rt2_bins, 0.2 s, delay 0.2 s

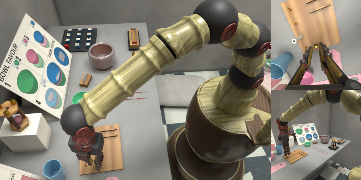R 643 271 60, 0 -1 -100, -98 22 0, 21. Camera 520 569 801, -5 -64 -77, -100 8 0

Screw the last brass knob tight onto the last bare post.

0 128 128 125 128 128 128 215
